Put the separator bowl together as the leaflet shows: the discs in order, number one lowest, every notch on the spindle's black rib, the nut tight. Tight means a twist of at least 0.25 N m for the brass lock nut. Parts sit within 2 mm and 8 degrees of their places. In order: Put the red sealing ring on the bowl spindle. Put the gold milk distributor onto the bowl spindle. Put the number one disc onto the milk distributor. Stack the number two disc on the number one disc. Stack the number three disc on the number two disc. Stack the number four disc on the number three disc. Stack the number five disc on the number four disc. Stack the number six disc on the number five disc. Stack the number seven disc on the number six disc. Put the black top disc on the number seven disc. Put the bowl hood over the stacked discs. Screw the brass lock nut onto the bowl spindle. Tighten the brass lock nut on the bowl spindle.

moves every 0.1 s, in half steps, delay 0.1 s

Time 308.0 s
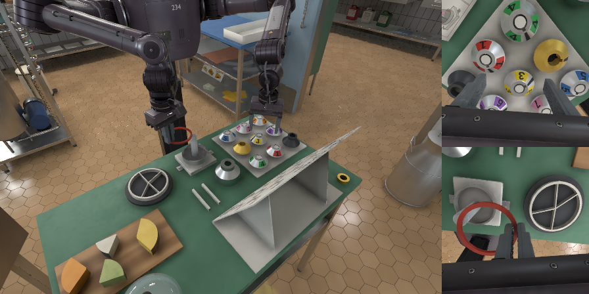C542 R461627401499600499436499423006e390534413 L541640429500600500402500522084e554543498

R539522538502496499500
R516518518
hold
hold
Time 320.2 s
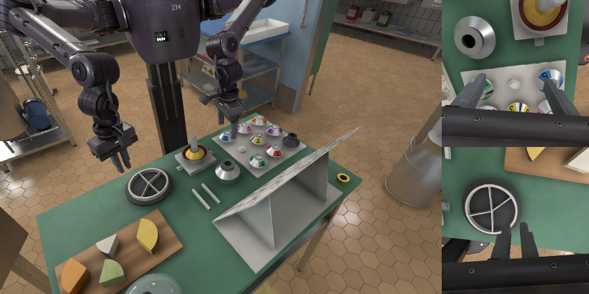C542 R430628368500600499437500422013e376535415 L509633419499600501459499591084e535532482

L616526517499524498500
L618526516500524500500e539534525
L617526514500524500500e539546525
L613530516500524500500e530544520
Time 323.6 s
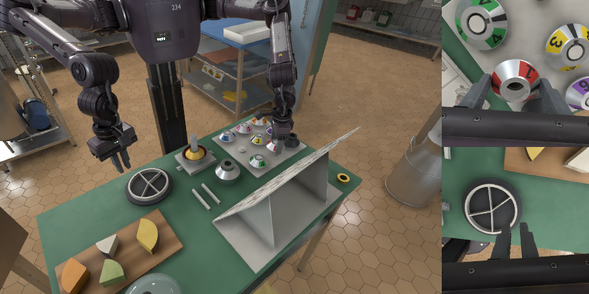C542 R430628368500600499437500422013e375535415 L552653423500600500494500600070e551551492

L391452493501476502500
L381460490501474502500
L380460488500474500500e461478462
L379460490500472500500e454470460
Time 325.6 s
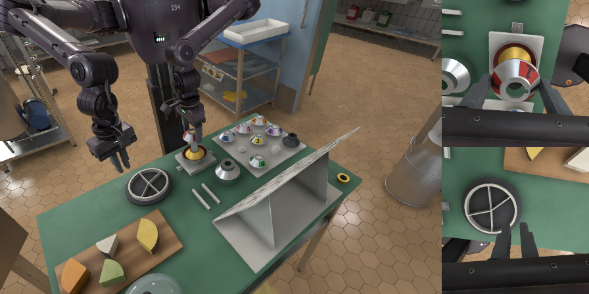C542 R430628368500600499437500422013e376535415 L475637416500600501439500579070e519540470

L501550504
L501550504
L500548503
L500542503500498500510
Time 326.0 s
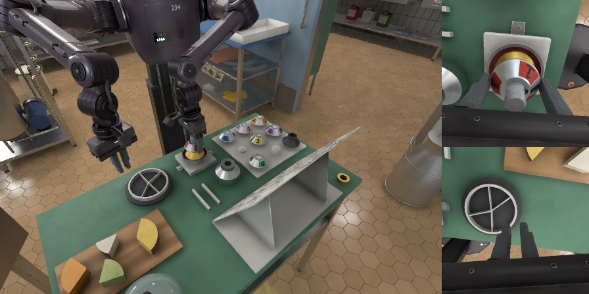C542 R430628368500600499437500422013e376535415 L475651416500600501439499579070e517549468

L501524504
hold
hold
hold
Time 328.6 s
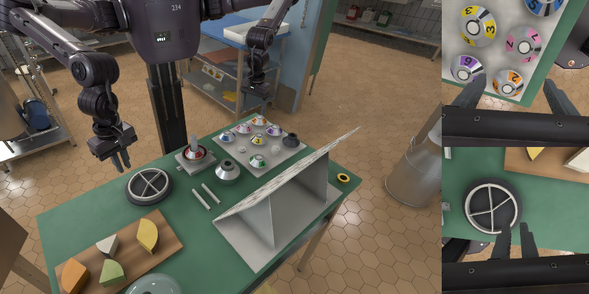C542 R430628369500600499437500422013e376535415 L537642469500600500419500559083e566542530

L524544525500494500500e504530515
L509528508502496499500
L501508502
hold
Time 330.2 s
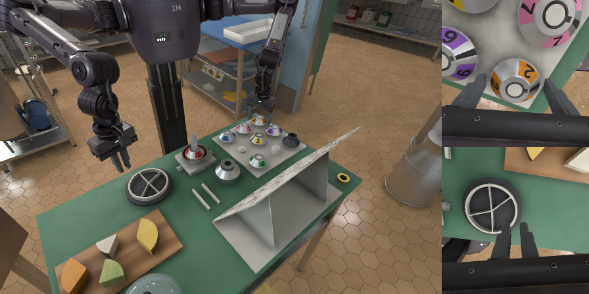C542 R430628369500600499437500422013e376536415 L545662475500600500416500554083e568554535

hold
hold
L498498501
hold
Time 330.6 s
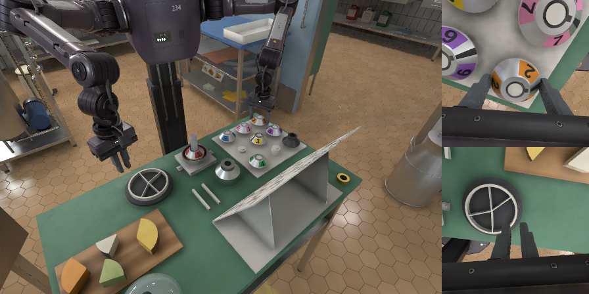C542 R430628369500600499437500422013e376536415 L545662475500600500416500554070e568554535

hold
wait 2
L498476501
L497454500
L483438488500502500500
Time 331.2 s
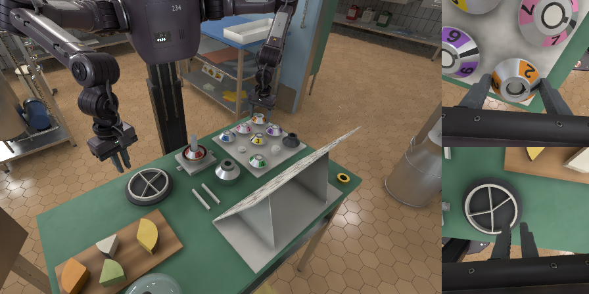C542 R430628369500600499437500422013e376536415 L545657475500600500416500554070e568552537

L464430472500504500500
L438442449500508500500e491470429
L418458429500512500500e482472398
L409466421500514500500e472478388
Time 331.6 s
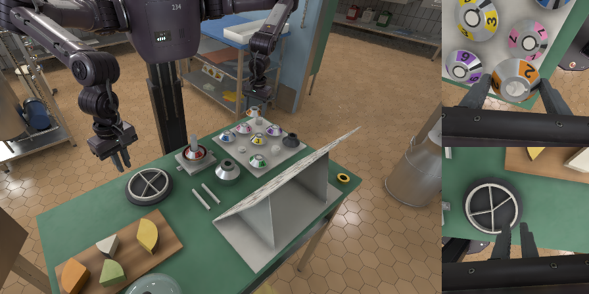C542 R431628369500600499437499422013e376535415 L532644464500600499419500559070e566546524

L406468423500514500500e463486390
L407464425500512500500e454478394
L408466427500512500500e437460395
L410466425498514501500e429466404
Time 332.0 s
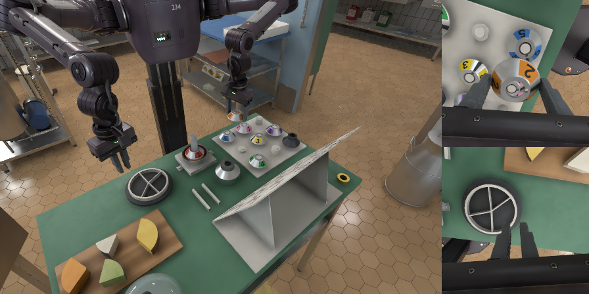C542 R430628368500600499437500422013e376535415 L511637447500600500426500567070e555540500

L412466424498514501500e426482413
L412470424498512501500e421488420
L409474424498512501500e407476425
L409482424498514501500e398482429
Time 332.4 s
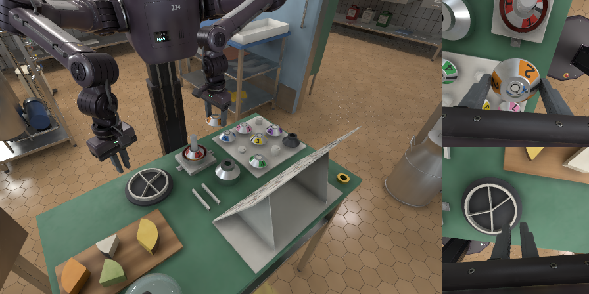C542 R430628368500600499437500422013e376535415 L493631431500600500432500573070e542537486

L414492427499512498500e400500438
L436510446497508500500e422516454
L461522469498506501500
L486516488
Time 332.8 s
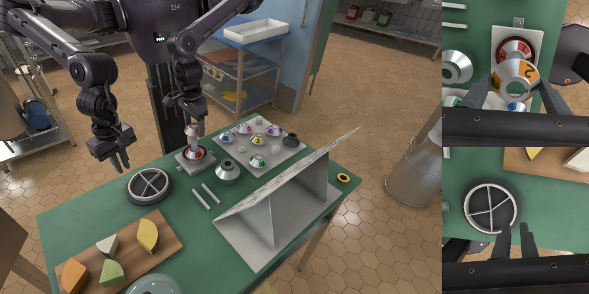C542 R430628368500600499437500422013e376535415 L476631417500600500438500578070e521535473

hold
hold
hold
L501518504
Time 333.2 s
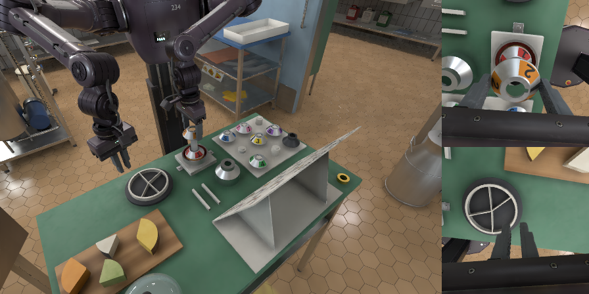C542 R430628369500600499437500422013e376535415 L475633416500600500438500579070e519537471

L501538504499500498500
L502550503
L502550503
L501550504
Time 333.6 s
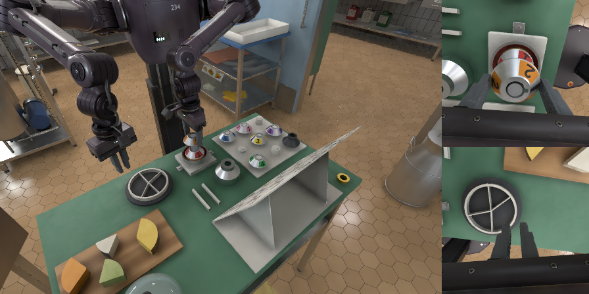C542 R430628368500600499437500422013e376535415 L475642416500600500438501579070e518541470

L501550504
L500548503
L500542503500500500510e484524492
L501524504
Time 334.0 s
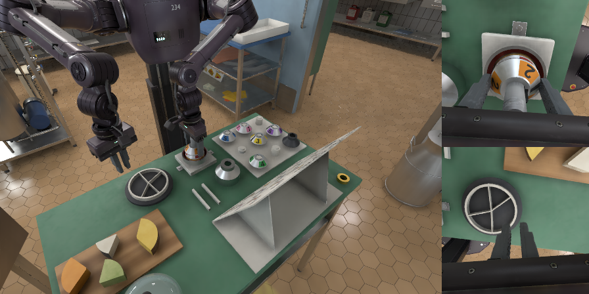C542 R430628368500600499437500422013e376535415 L475654416500600500438500579070e516549468

L501506504
hold
hold
hold
hold
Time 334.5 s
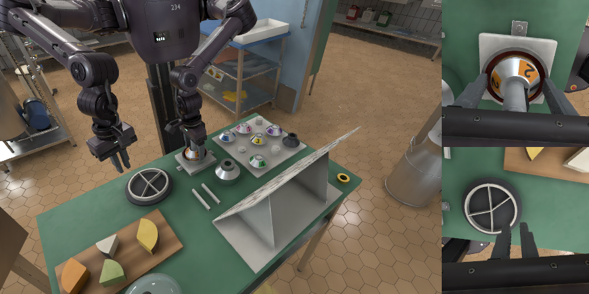C542 R430628368500600499437500422013e376535415 L475655416500600500438500579080e516550468

hold
L501464502
L502428503
L506400505500498500500
L516390511500494500503
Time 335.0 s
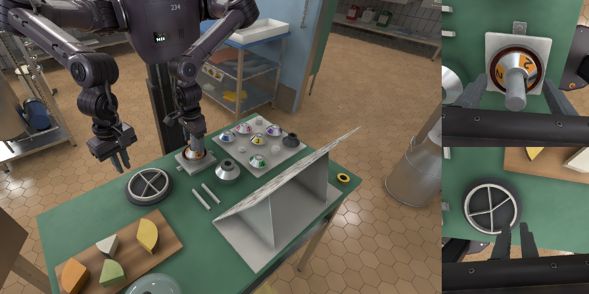C542 R430628368500600499437500422013e376535415 L476645416500600500438500579080e518545469

L551418524500476500500e547454532
L590458539500456500500e570476542
L612492548501448502500e585500551
L616514550501446502500e581512554
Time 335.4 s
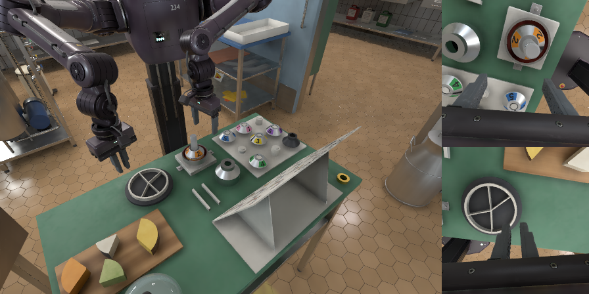C542 R430628368500600499437500422013e376535415 L490630421501600499422501562083e529535477

L612526550500444500500
L609530550500444500500
L609532550502446499500
L611534549502446499500
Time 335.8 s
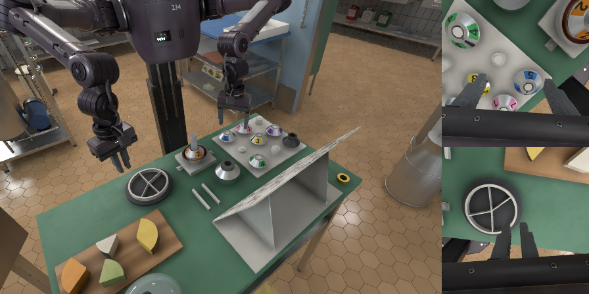C542 R430628368500600499437500422013e376535415 L515636432500600500403500523083e548539491

L609536547500446500500e546520563
L602538545500446500500
L569544530500454500500
L533548517500466500500
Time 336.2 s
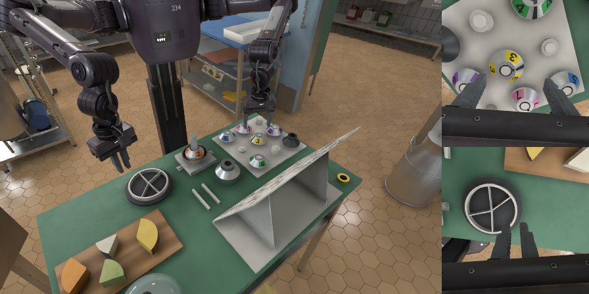C542 R430628369500600499437500422013e375536415 L538645441500600500402500482083e559544505

L509530506499482498500
hold
L498498501
hold
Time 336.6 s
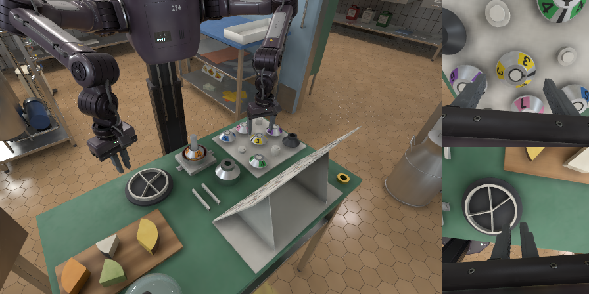C542 R430628368500600499437500422013e375536415 L540650442500600500404500471083e560549507

L500502503
L498526501500498500500
L498548501
L498550501
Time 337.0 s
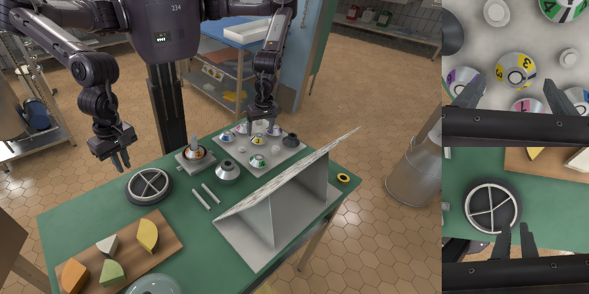C542 R430628369500600499437500422013e375536415 L540654442500600500405500470083e560550506

L500540503
L500522503
Le498498491
hold
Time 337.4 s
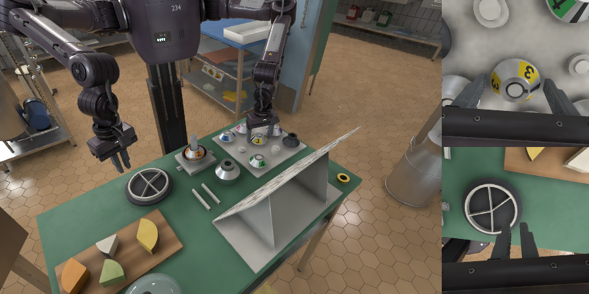C542 R430628368500600499437500422013e375536415 L540662442500600500405500470083e559555504

L500498503500500500474
hold
hold
hold
hold
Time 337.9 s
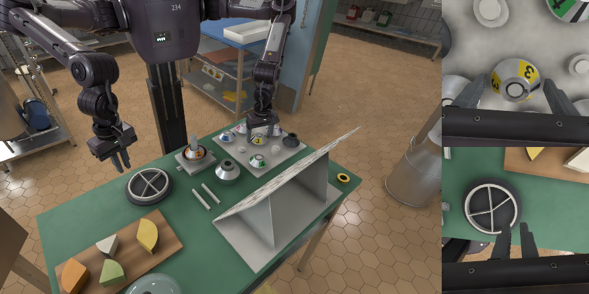C542 R430628368500600499437500422013e375535415 L540662442500600500405500470082e559554504

hold
hold
hold
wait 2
L500478503
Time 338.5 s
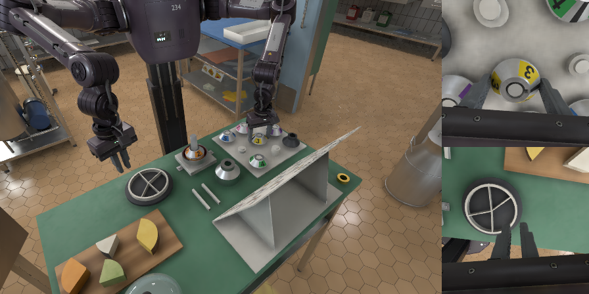C542 R430628368500600499437500422013e375535415 L540662442500600500405500470070e559554504

L497456500
L485436497498508501500
L468428492500518500500
L437436477500534500500e476466463
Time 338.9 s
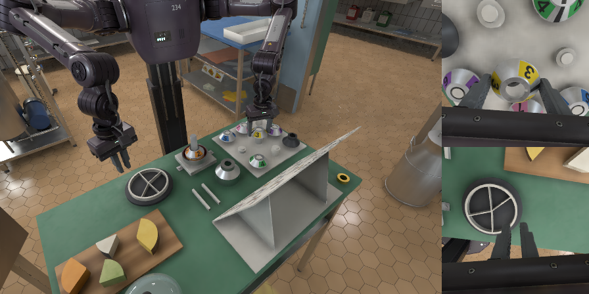C542 R430628369500600499437500422013e375535415 L538651441500600500403500474070e560550505

L410450465502548499500e463470442
L398456459502554499500e452472434
L398456459500556500500e446472436
L400454461501556502500e443476438
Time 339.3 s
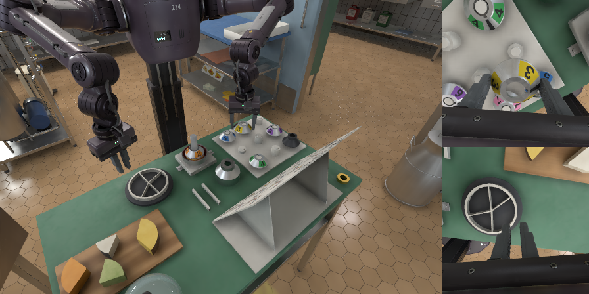C542 R430628368500600499437500422013e376535415 L516639432501600500401501517070e550541492

L398456462501554502500e435478439
L398462462498554501500e427476440
L397470461498556501500e422482444
L396482459500556500500e413488446
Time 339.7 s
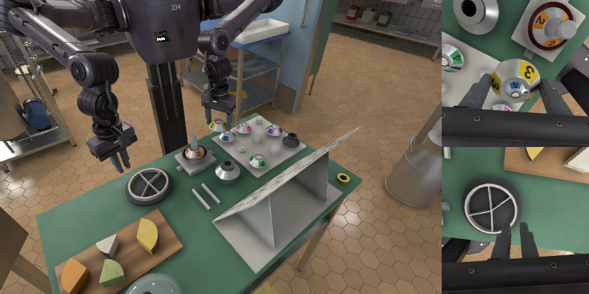C542 R430628368500600499437500422013e375535415 L496631424500600500414500552070e538537483

L402494461500552500500e411496450
L428510472498536501500e432508464
L459522486498520501500
L483516498498510501500
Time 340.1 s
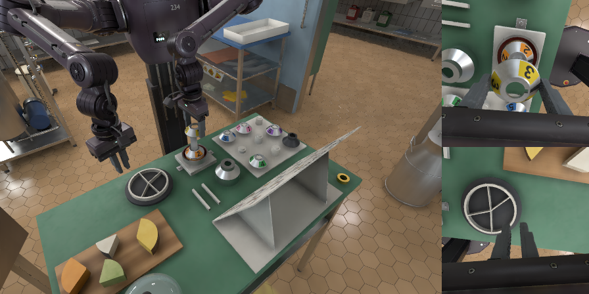C542 R430628368500600499437500422013e376535415 L476632416500600501437500578070e519536472

hold
hold
hold
L500518503499500498500
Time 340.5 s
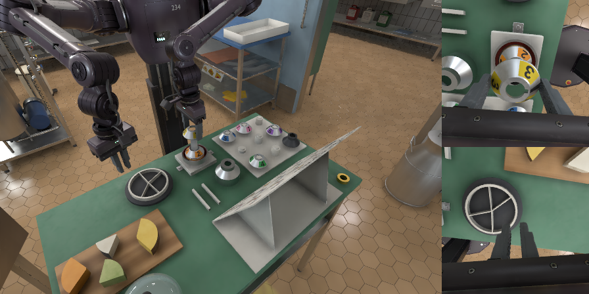C542 R430628369500600499437500422013e376535415 L475633416500600500438500579070e519537471

L501538502500500497500
L502548503
L502550503
L501550504
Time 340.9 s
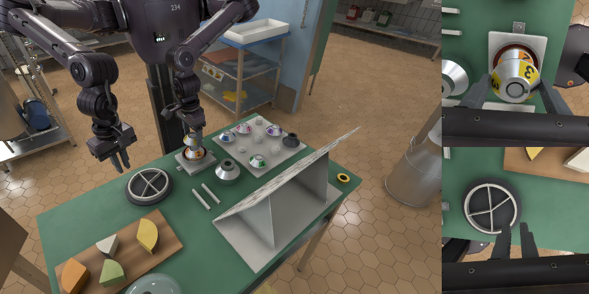C542 R430628368500600499437500422013e376535415 L475642416501600500438500579070e517541470

L501548504
L501546504
L501542504497500500510
L501524502
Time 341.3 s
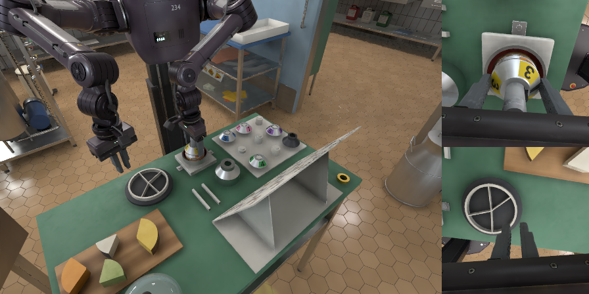C542 R430628368500600499437500422013e376535415 L475653416501600500438501579070e516548468

L500506503500500500500
L501500504
hold
hold
hold
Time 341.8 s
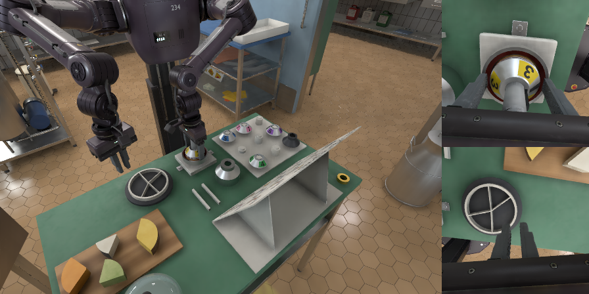C542 R430628368500600499437500422013e376535415 L475655416501600500438501579080e516550468

hold
L500468503e498478501
L500436503e501460504
L504410502e504448509
L511398504500502500503
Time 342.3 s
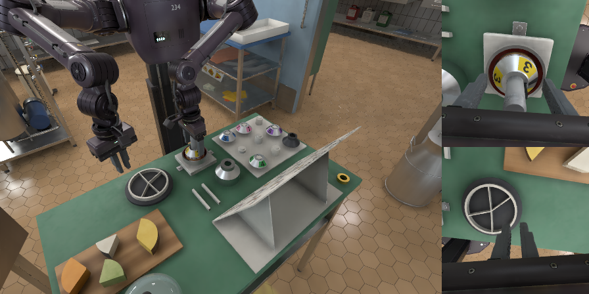C542 R430628368500600499437500422013e376535415 L475648416501600500438501579080e517545469

L544416499500506500500
L581448494501508502500
L604480491501510502500
L612506492500512500500
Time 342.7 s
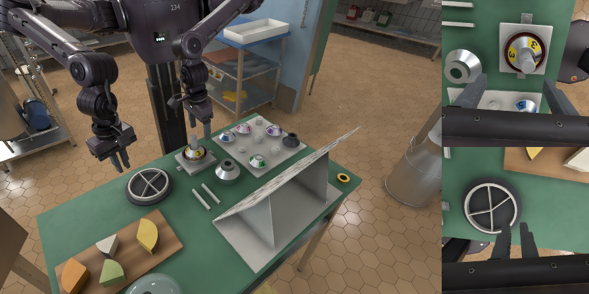C542 R430628369500600499437500422013e376535415 L485630415501600500442501581083e523535474

L610524492500514500500e529504515
L608532493500514500500
L607532491500512500500
L608536493500512500500
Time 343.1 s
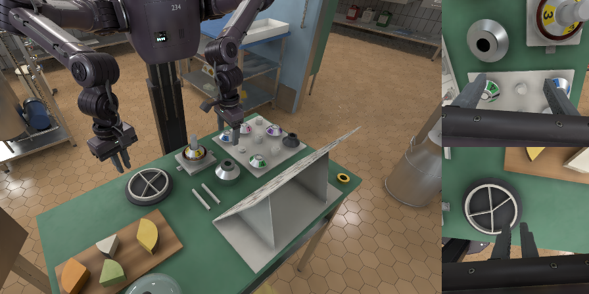C542 R430628368500600499437500422013e376535415 L509635412500600500450500587083e532535478

L605538492499512498500e517546499
L596542494499512498500e516560498
L564548499500510500500
L528546501500508500500
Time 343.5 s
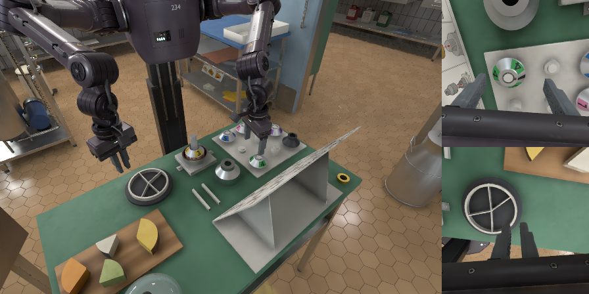C542 R430628368500600499437500422013e375535415 L534645409500600500459500591083e537546479

L507526502
hold
hold
hold
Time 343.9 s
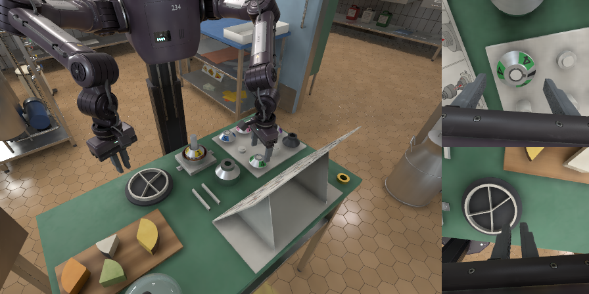C542 R430628368500600499437500422013e375535415 L536650409500600500462500593083e536549479

hold
L500500503
L500514503
L498540504
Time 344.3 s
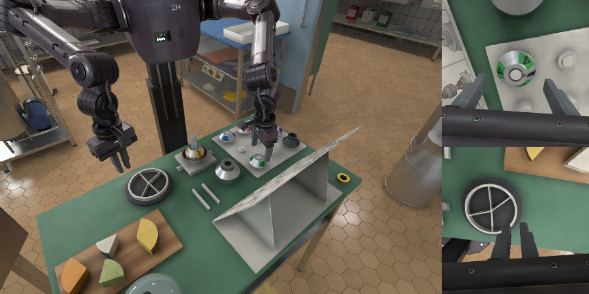C542 R430628368500600499437500422013e375535415 L536650409500600500462500592083e536549479

L499552506
L501546504
L500530503e488538491
hold
